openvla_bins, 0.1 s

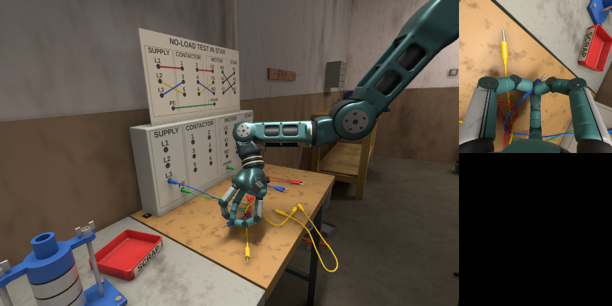R 5 185 567, -43 90 -3, -82 -37 44, 6, tips 0 -14 137, 5 3 132, -12 7 137. Base. Camera 381, -4 -96 -27

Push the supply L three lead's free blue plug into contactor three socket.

124 113 137 128 145 134 0 128 128 128 128 128 128 128 128 128 128 128 128
